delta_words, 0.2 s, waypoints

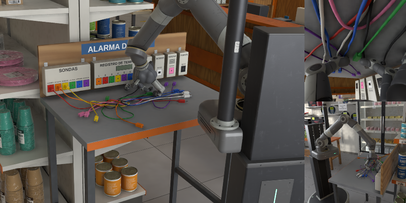R 24 677 1854, 27 87 42, -80 -4 59, 25, tips 0 -26 157, 30 127 154, 0 22 160, -30 125 157. Camera 687, 2 36 93, 100 -4 0

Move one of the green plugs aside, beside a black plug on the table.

R right 1 up 6 tipaway 0 open 1t500499502i500499501m500500500r500500500
